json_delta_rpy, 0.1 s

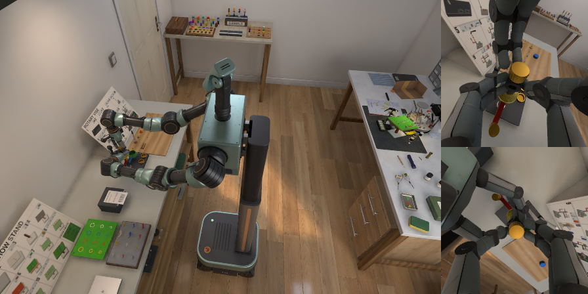R 663 -99 225, 2 -2 -100, 82 -57 3, 30, tips 0 -24 146, 12 23 147, -12 23 147. L 662 -97 190, 15 -85 -50, -92 -31 24, 18, tips 0 17 145, 12 -17 146, -12 -18 146. Base. Camera -50 827 1384, 9 -65 -75, -99 -14 0

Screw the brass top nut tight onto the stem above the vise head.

{"right": {"position": {"x": -0.6, "y": 0.0, "z": -0.2}, "rotation": {"roll": 0.2, "pitch": 0.1, "yaw": 11.8}, "grip": 0.24}, "left": {"position": {"x": 0.0, "y": 0.5, "z": 0.0}, "grip": 0.02}}
